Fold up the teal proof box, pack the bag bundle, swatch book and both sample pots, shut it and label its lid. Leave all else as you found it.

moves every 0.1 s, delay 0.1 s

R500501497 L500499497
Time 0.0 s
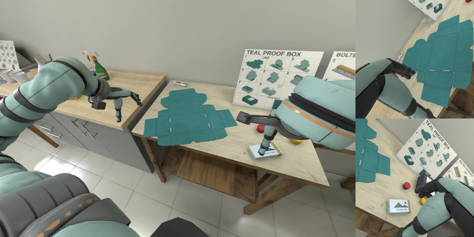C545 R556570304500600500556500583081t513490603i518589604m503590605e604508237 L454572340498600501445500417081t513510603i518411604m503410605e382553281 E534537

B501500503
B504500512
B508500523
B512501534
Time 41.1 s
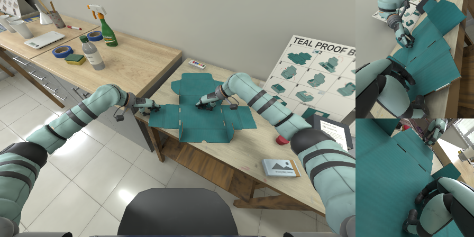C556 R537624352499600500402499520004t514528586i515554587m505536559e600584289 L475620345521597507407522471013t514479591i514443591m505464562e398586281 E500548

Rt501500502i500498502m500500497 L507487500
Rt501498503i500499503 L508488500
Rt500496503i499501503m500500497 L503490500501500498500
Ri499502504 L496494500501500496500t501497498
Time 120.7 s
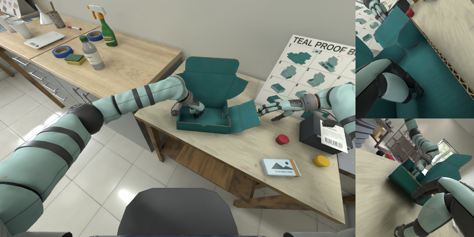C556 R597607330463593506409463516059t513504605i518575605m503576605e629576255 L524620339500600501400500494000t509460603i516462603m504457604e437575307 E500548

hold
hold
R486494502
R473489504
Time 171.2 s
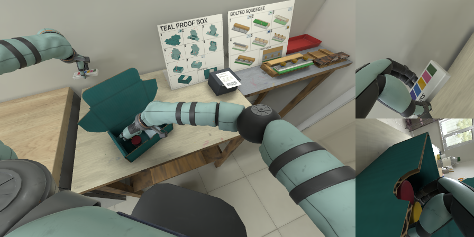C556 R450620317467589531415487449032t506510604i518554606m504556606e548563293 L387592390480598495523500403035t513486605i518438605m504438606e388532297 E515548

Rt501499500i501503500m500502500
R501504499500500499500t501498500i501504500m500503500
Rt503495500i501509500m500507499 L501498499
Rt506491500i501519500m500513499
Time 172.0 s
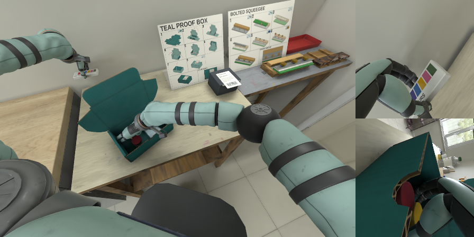C556 R450620317468589531415488448054t504507603i518577604m504570605e548563293 L388592390480598495523500403035t513486605i518438605m504439606e389532298 E515548

Rt516490501
Rt518490501i500495501
Rt519489500
R503500500t521488500i500499500 L502498498500501500500
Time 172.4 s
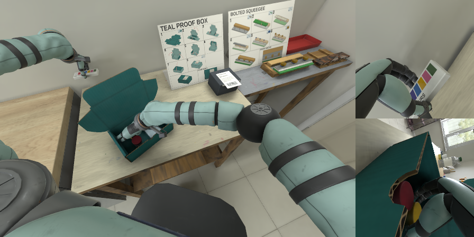C556 R450620317468589532415488448051t506507604i518571606m504570605e548562293 L388592390480598495523500403035t513486605i518438605m504439606e389532298 E515548

R503481500498500502500t522488499 L506497492500506500500
R503459499497500504500t512496500i500499500m500498500 L510496485500512500500
R504446496498500504500t494510500i500498500 L512495480500514500500i500505499m500508497
R508446492499500503500t489512501e515467507 L512495479500514500500t500485497i500506499m500509497
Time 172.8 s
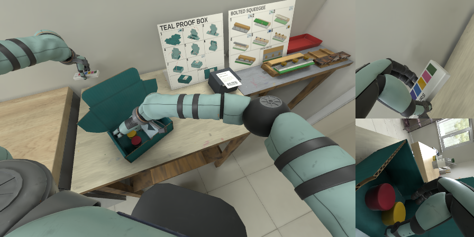C556 R451605316465589530416484448057t521500605i518570606m504569606e552554295 L391591384479598498508500400035t513486605i518438605m504439606e385529291 E515548

R523458491498504502500t492502500i500499500e526465506 L511496480500514500500t501483497i500507499
R538471493497508501500t496503500i500495500m500497500 L511497481500515500500t501482496m500509497
R549485496497510500500t498500500i500499500m500499500 L512497481500515500500
R554495497496512500500t499502500 L513496481499514499500
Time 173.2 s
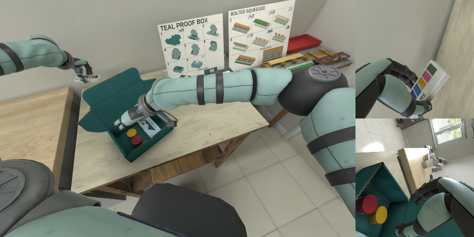C556 R465592314467589531411482458048t513506605i518566606m504567606e569539296 L396591377479598504486501401035t514486604i518438605m503439606e382526284 E515548

R555499497496513500500t500503500m500501500e542471490 L513496481499514499500t500483497i499508499
R555499497496513499500e539467486 L512497481500514500500
R555499497496513499500e534468483 L511497481500515500500
R555500497496513499500i500498500m500499500e531467480 L511497481499515499500e499497495
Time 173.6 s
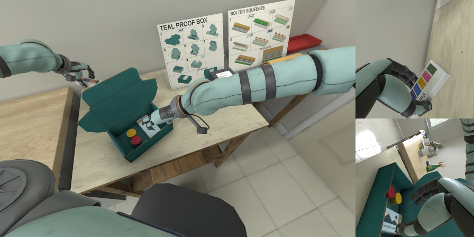C556 R486592314472590532405480475046t513509605i518567606m504568606e582527292 L400590370480598507467500405035t514486605i517438606m503439605e380524279 E515548

R555500497496513499500t500508499i500494499m500497499e527468478 L512496481499514499500e499497496
R555500496496513500500t500501500i500500499m500500499e540490477 L512496481500514500500
R555500496496514500500i500503500m500501500e548508474 L512496481500514500500
R555500496496514499500t500498500e542503470 L513496482500515499500
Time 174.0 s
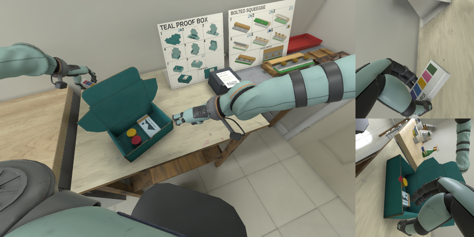C556 R513591313479592532402478498042t513512605i518566605m504567605e604517278 L406589361482598512445500416035t514486605i517438606m503439605e379520272 E515548

R555499497496513499500e529489467 L512496482500515499500t499483496
R554501497496513499500e525487468 L511498481500514500500e500501497
R553500498496514499500e532502463 L510497481499514500500e500501497
R554500498496513499500e537516458 L511496483499513500500e499498493
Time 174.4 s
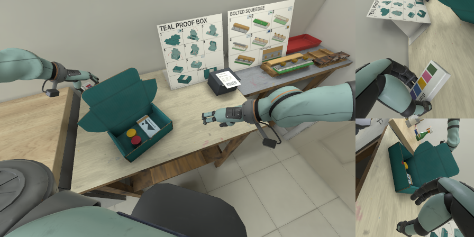C556 R537592313485594530404479519045t513511605i518568605m504568605e618516263 L411588354486598515428500431035t513486604i517438606m503439605e378519268 E515548

R556500497496513500500 L508497489500508500500
R556499497496513500500 Lt499486498i500506499
R555499498497513499500 Lt499488498i501504499m501508498
R555499499497513499500 L500498499
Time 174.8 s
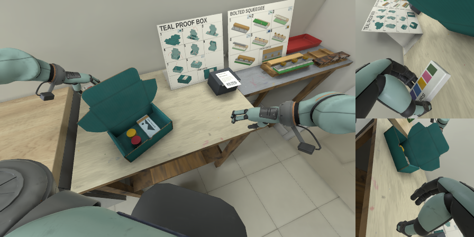C556 R561592312491596527410480539045t513511605i518568605m504568605e630523243 L412588352487598516423500436035t513486604i517438606m503439605e377519267 E515548

R554499499496513500500
R550499498496512500500
R531499498498508499500
R511499499
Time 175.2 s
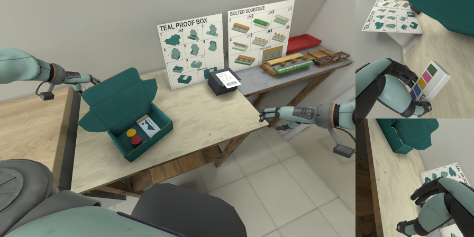C556 R581592311495597524418483554045t513511605i518568605m504568605e633525230 L412588352487598516423500436035t513486604i518438605m504439606e377519267 E515548

hold
hold
hold
hold
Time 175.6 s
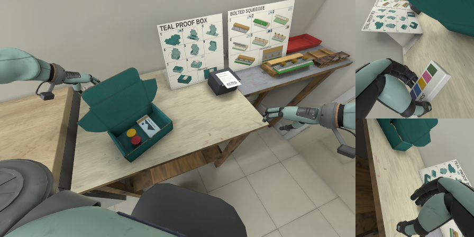C556 R582592311496597524418483554045t513511605i518568605m504568605e633525230 L412588352487598516423500436035t513486604i518438605m504439606e377519267 E515548

hold
R499499499e499497503
hold
hold
hold
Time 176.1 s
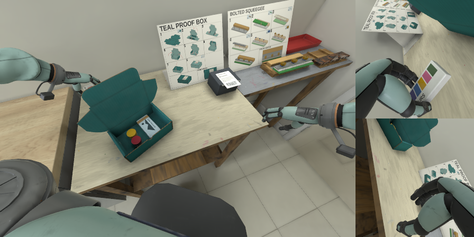C556 R581592311496597524418483554045t513511605i518568605m504568605e633524230 L412588352487598516423500436035t513486604i518438605m504439606e377519267 E515548

hold
R500496498 L500496498
R500489498e502503496 L500488498e501490501
R500480498501500500500e504503493 L500480498e501481501
R501474498e503498493 L500474498501500500500e500478500
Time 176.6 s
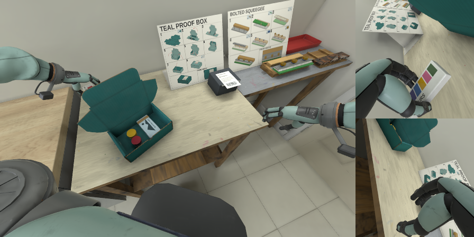C556 R581591311496597524418483554045t513511605i518568605m504568605e634525229 L413587352487598516423500436035t513486604i518438605m504439606e378518266 E515548

R500475498e501496496 L500474498t501487498i499504499e499480500
R500480499e501495498 L500479499e499482502
R500481500e500494498 L500480500e499483502
R500482500e500495498 L500481500e499484502
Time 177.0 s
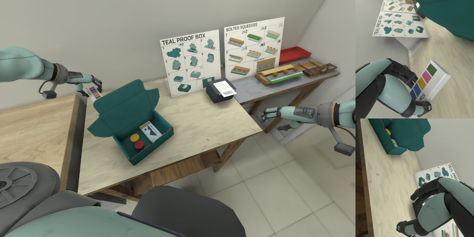C553 R583591317496597524418483554045t513511605i518568605m504568605e636534232 L414587357487598517423501436035t513486604i518438605m504439606e379518272 E515548

R500482500e500497498 L500482500e499484502
R500485499e500500499 L501485499e499486503
R500493499499500500500e500506499 L501492499499500500500e499491504
Re500507501 L500498499
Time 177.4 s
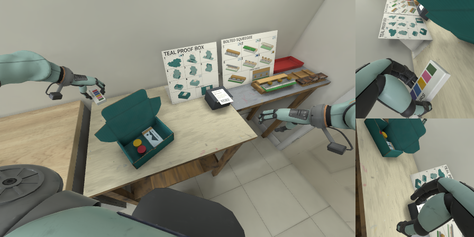C552 R584593320496597524418483554045t513511605i518568605m504568605e637541234 L415589360487598517423500436035t513486604i517438605m504439606e379521275 E515548

hold
hold
hold
hold
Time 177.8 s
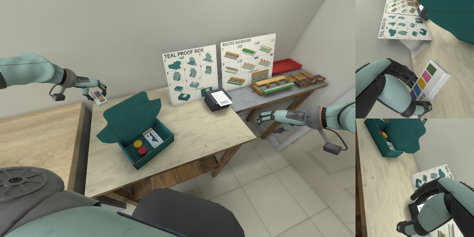C551 R584594320496597523418483554045t513511605i518568605m504568605e637544234 L415590361487598515423500436035t513486604i517438605m504439606e379521276 E515548

B500499503
B499497511
B499494522
B499491532
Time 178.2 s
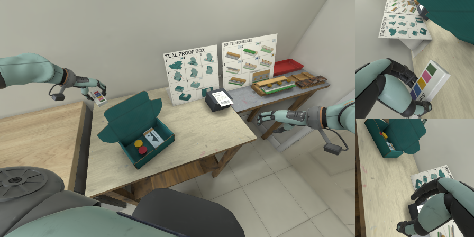C551 R584594320496597523418484554045t513511605i518568605m504568605e637544236 L415590361487598516423500436035t513486604i517438605m504439606e379521274 E515548

R502499498 B499489540
B499486548
B498484556
B498483563
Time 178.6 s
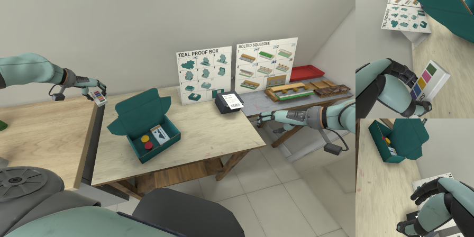C551 R584594320496597523418484554045t513511605i518568605m504568605e638544237 L415590361487598516423500436035t513486604i517438605m504439606e379521273 E515548

B498481569
B498480573
B499479576
B499478579
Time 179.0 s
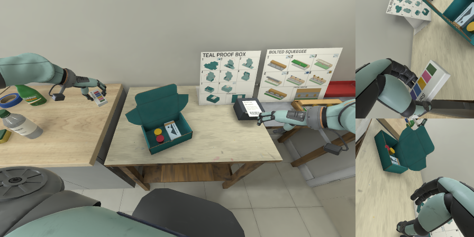C551 R584594320496597523418484554045t513511605i518568605m504568605e638544238 L415590361487598516423500436035t513486604i517438605m504439606e379521272 E515548

B498478579
B498478579
B498478577
B498479574
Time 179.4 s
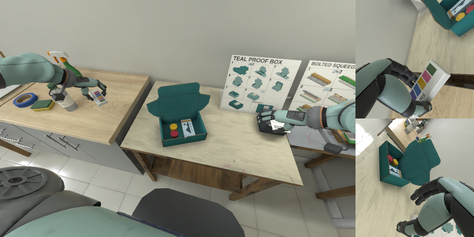C551 R584594320496597523418483554045t513511605i518568605m504568605e638544238 L415590361487598516423500436035t513486604i517438605m504439606e379521272 E515548

B499481570
B499482565
B499484558
B499486551
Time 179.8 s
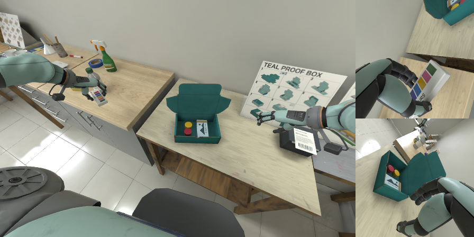C551 R584594321496597523418483554045t513511605i518568605m504568605e637544235 L415590361487598516423500436035t513486604i517438605m504439606e379522277 E515548

B498488543
B498491534
B499493524
B500496515
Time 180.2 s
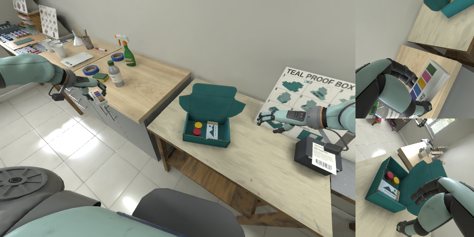C551 R584594320496597523418483554045t513511605i518568605m504568605e637544235 L415590361487598516423500436035t513486604i517438605m504439606e379521275 E515548

Lt499487498
hold
hold
hold
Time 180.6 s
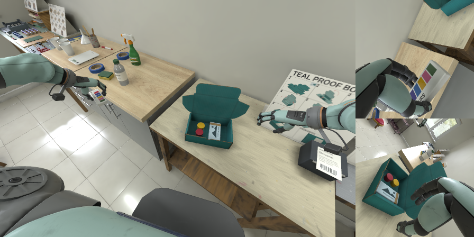C551 R584594320496597523418483554045t513511605i518568605m504568605e637544234 L415590361487598516423500436035t513486604i517438605m504439606e379521276 E515548

hold
hold
hold
hold
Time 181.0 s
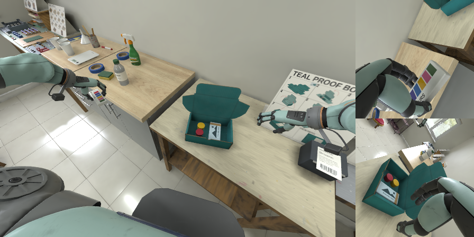C551 R584594320496597523418483554045t513511605i518568605m504568605e637544234 L415590361487598516423500436035t513486604i517438605m504439606e379521276 E515548

hold
hold
E497500
E480500
E457500
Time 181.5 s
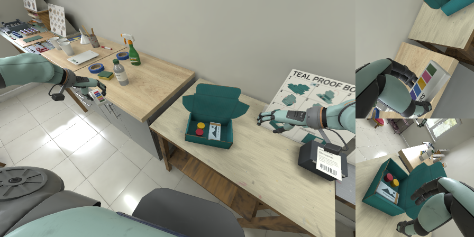C551 R583594321496597523417483554045t513511605i518568605m504568605e637544235 L414590360487598515424500435035t513486604i517438605m504439606e379521275 E515548

E441500
E446500
hold
hold
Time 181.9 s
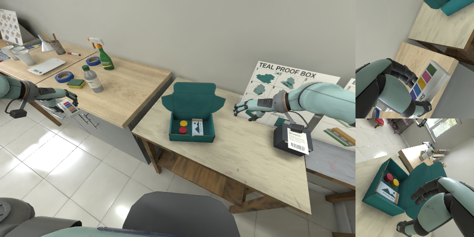C552 R562594336491597522407483534045t513511605i518568605m504568605e633544265 L388590338484598512440500420035t513486604i517438605m504439606e373521247 E502548

hold
hold
hold
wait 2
L523502502500505500500
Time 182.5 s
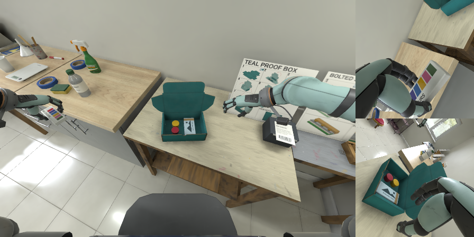C552 R559594338490597522406483531045t513511605i518568605m504568605e632544269 L385590334483598512442500418035t513486604i517438605m504439606e372521243 E500548

L546506504500509500500
L554508505500510500500
L555508506500511500500t500486498
L555507506501511500500
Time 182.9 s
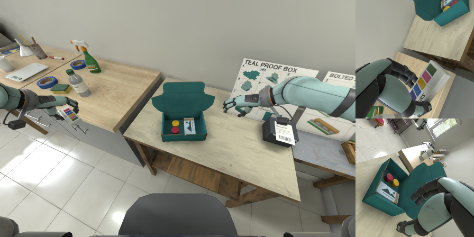C552 R559594338490597522406484531045t513511605i518568605m504568605e632544269 L401593336484598513434499425035t513486604i517438605m504439606e371526248 E500548

L553507505501511500500t500487498
L553507504500511499500
L554508504500511499500t500485497i500506499m500509497
L554508505501511499500t500488498i500504500m499508497
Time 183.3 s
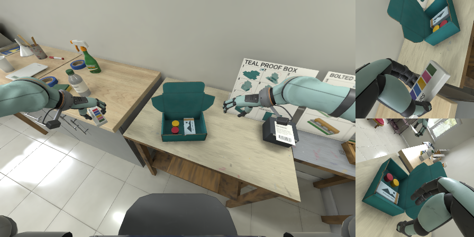C552 R559594338490597522406484531045t513511605i518568605m504568605e632544269 L428597339487598516421499439035t513486604i517438605m504439606e372540263 E500548

L553508506501511500500t500487498
L553508505500510500500t501485497i500506499m500509497e518522539
L554507505500510500500t501483497i500507499
L553507505500511499500i500508498
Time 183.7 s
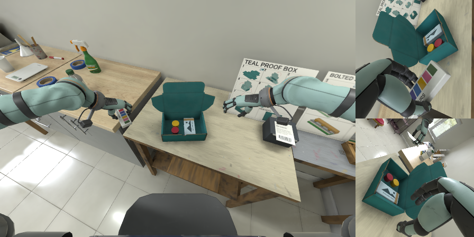C552 R559594338490597522406484531045t513511605i518568605m504568605e632544269 L451601341490598518412499452035t513486604i517438605m503439605e380551280 E500548

L553507505500511499500
L553508505501511500500t500483497
L553508505501511500500
L552508505500511499500
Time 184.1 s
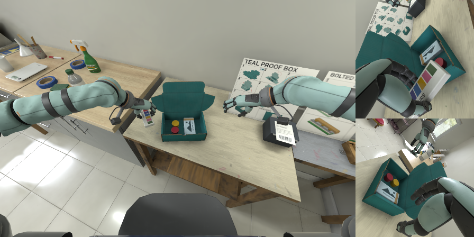C552 R559594338490597522406483531045t513511605i518568605m504568605e632544268 L475606344493598519405499468035t513486605i518438605m503439605e395559296 E500548

L552507505501510499500
L552508505501510499500
L552508505501511499500
L552508505501511499500
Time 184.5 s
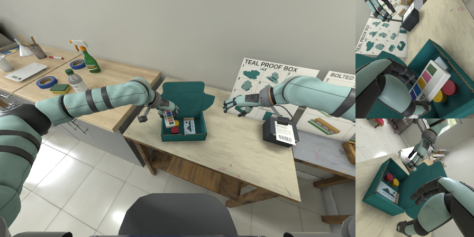C552 R559594338490597522406483531045t513511605i518568605m504568605e632544268 L499610347496598520401500484035t513486605i518438605m503439605e414564307 E500548

L549511507500510499500
L535524510500507500500
L519537511501504500500
L507536507
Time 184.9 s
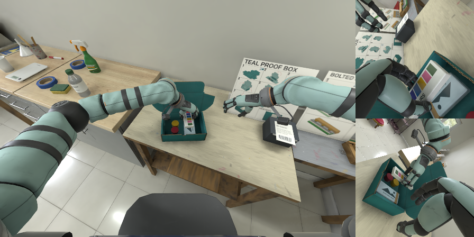C552 R559594338490597522406483531045t513511605i518568605m504568605e631544268 L517619351498598520400499497035t513486605i518438605m503439605e431571310 E500548

L499529502
L497523500
L498519500t499485497i500505499
L499515499t499488498i500503500m500508498
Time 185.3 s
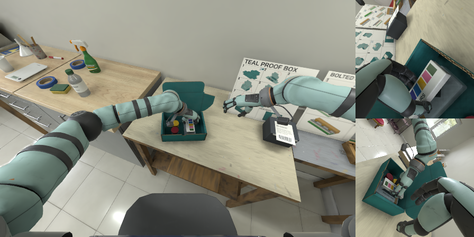C552 R559594338490597522406483531045t513511605i518568605m504568605e632544268 L519632352499598521400500498035t513486605i518438605m503439605e434578308 E500548

L499511499t499491499m500506499
L498505499t500497500i500501500m500502500
Lt500501500i500500499m501500500
Lt500501500i500499500m500499500
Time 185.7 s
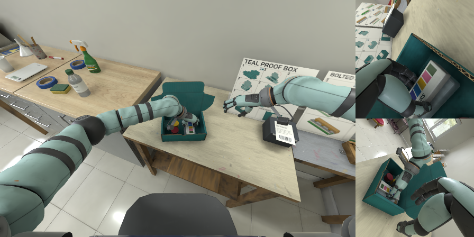C552 R559594338490597522406483531045t513511605i518568605m504568605e632544268 L519636352499598521400500498037t513487605i517437605m503438606e435579307 E500548

Lt500501500i500498500m500498500
Lt500502500i500497501m500497500
Lt500505499i500494500m500493499
Lt500506499i500491500m500492499
Lt500503500i501489500
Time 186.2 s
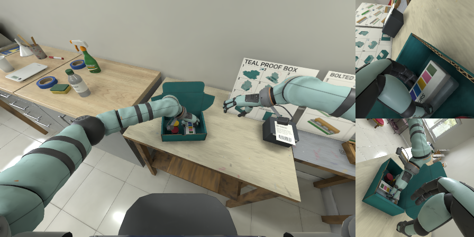C552 R559594338490597522406483531045t513511605i518568605m504568605e632544268 L519636352499598521400500498047t513492604i517433605m503431605e435579307 E500548

Li501491500m500497500
Li500498500
Li500502500
Li500503500
L499498499
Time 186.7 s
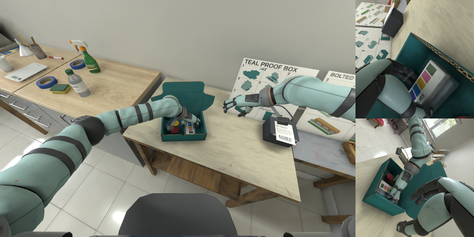C552 R559594338490597522406483531045t513511605i518568605m504568605e632544268 L519636352499598521400500497052t513493605i518428605m503428605e435579307 E500548

Li500501500
hold
hold
L498499499
L497499499
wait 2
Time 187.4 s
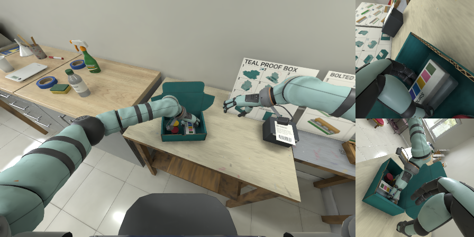C552 R559594338490597522406483531045t513511605i518568605m504568605e632544268 L518636352499598521400500497052t513493605i518428605m503428605e434580307 E500548

Li500501500
hold
R499501502503497500500t500501500i500498500m500499500 L499486499
R499504506508492501500 L499464499
R498506509511488501500 L496451495t500495500i500505500m500505500
R498508510512487501500 L491450489501500499500i500503500m500502500
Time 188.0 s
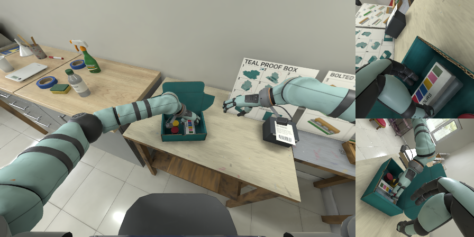C552 R559596340487595528404480522043t513511605i518567605m504567605e631548269 L518626352499598521400500497051t513493605i518429605m503428605e431573309 E500548

R499508510512487501500 L478459487503500497500t500498500
R499507510512488501500 L461474488505500496500t500498500i500502500m500501500
R498507510513488501500 L450485489506500495500t500492500i500506500m500504500
R498508510513487500500 L446490490507500494500t500499500i500501500m500501500
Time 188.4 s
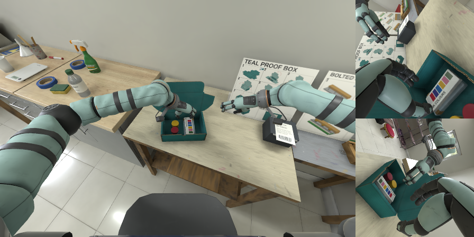C552 R558599346478588541403477499042t513512605i518567605m504567605e630558270 L506611348504596527400505497044t513489605i518433605m503431605e412568305 E500548

R499508511512487500500 L445491490507500494500t500493499i500505500m500503500
R499508511512488501500 L446492491507500495500t500503500i500498500m501500500
R499508511512488501500 L451493494509502495500
R500508511512488500500 L458494500511507495500
